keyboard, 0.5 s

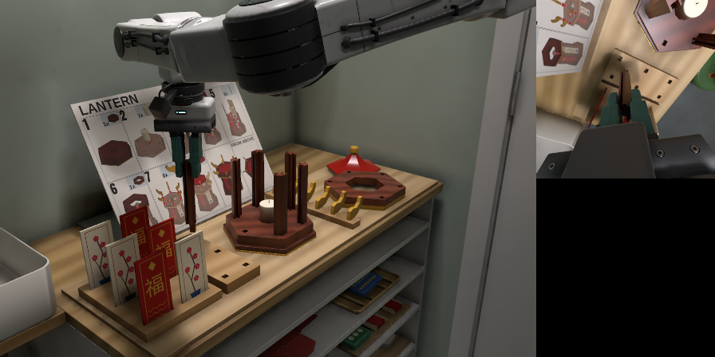R -140 347 897, 0 100 0, 100 0 -9, 17. Base. Camera 527, 0 38 93, 100 1 0

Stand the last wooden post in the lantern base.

> d35 r3 w12 e46 x17
